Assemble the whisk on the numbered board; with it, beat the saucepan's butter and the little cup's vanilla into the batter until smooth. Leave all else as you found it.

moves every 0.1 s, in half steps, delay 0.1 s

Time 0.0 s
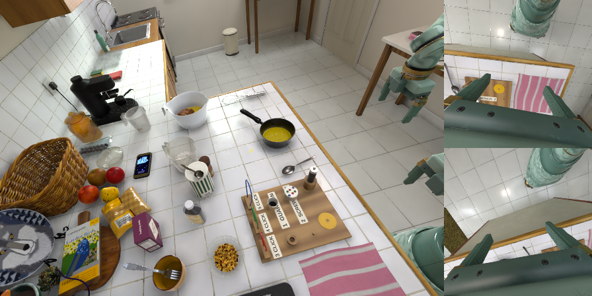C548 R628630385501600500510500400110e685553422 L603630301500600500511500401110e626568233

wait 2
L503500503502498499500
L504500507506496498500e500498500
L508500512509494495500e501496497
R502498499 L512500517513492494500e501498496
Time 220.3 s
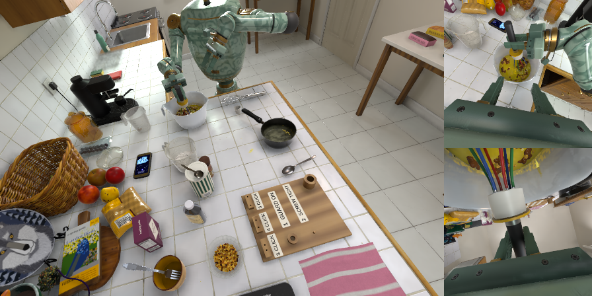C548 R430633447538533414592499540023e404649567 L462619483438573472457498590058e570592526

R648390520458492495500
R643420593480494503500e546490491
R587438635497494503500e504508505
R488440620502492506500
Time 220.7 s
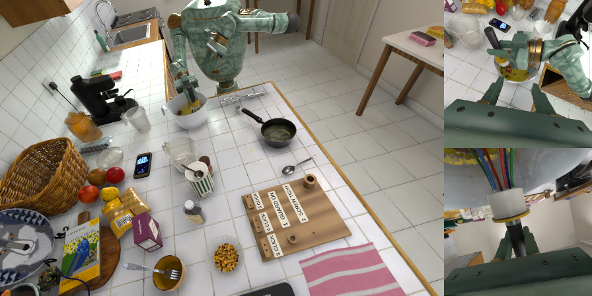C548 R449634453535533412593501537023e414654569 L463618484438573472458498591058e570592526

R418434570497490505500
R414408495479488501500
R458376444460488492500
R553366451451490487500
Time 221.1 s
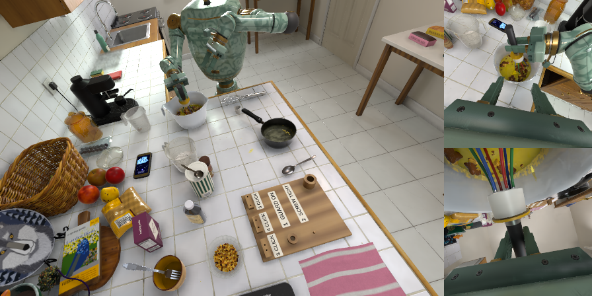C548 R431633449537535414592499539023e402650568 L462618483438573472457498590058e570592526

R637378492454492490500
R652410563470492499500
R622434624491492503500e530506502
R529440632502492506500e470502504
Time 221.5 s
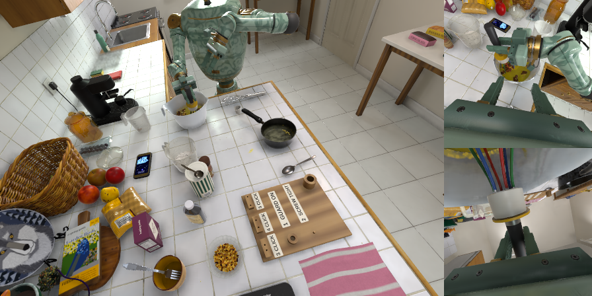C548 R449634451536531412593501538023e414653568 L463618483438573472458498591058e570592526

R438442599504490505500e422480493
R409420524488488502500e418444468
R437386456466486494500e451406441
R518368441454488488500e507400432
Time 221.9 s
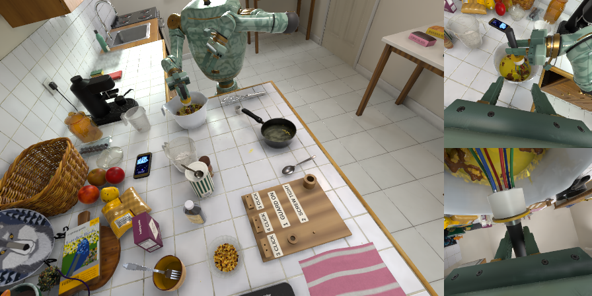C548 R431634451538537415592498540023e401651568 L462618484438573472458498591058e570592526

R613370473451492485500
R654396537461494496500
R636424604482494504500
R568440633497492505500e492504503
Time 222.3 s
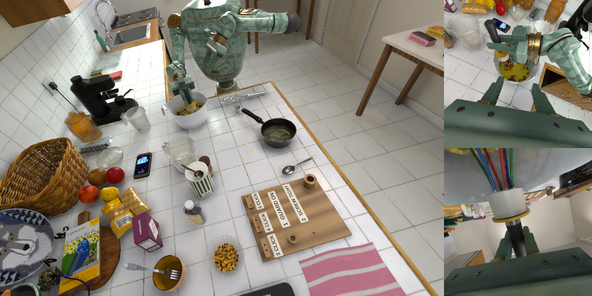C548 R448634448536530412593501538023e414652568 L463619483438573472458498591058e570592526

R471442615504490507500e427486495
R412432557496488506500
R422402482476486498500
R480374441458488489500
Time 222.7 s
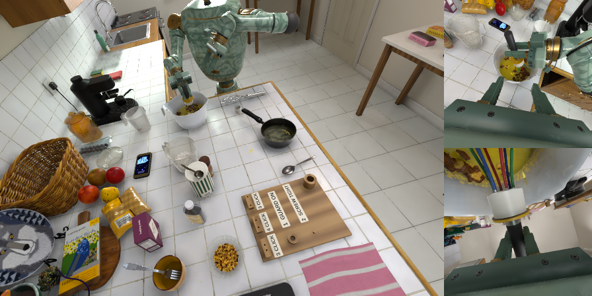C548 R433635454537538415592498539023e401652569 L462618484438573472458498591058e570592526

R578368457451490485500
R647384506457492491500
R649414579475494500500
R605436630493494504500
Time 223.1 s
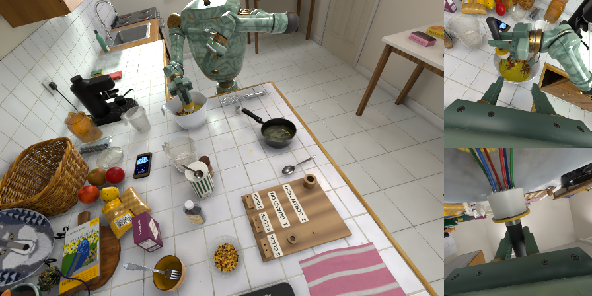C548 R446634446536529411593500538023e412650567 L463619483438573472458498591058e570592526

R506438626501492508500
R425438584502490506500
R408414508484488501500e426436462
R442380448462488494500e460402437
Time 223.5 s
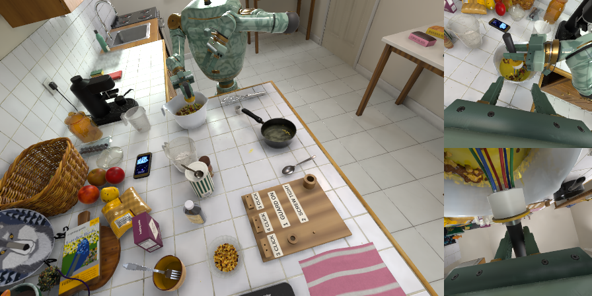C548 R434636456536540415592499539023e404654570 L462618484438573472458498591058e570592526

R525374460454490490500
R601388511453492492500
R611394541
R574390545467492496500
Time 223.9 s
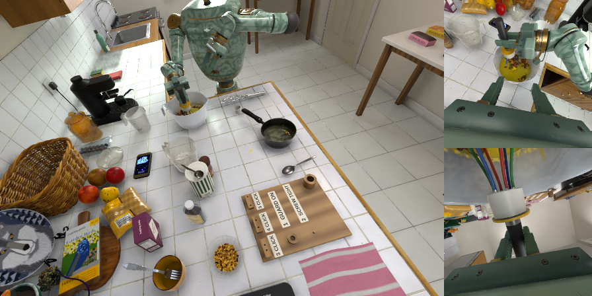C548 R440633446537527411592501539023e410652568 L463618484438573472458498591058e570592526

R541392541
R532396540473490496500
hold
R533394542
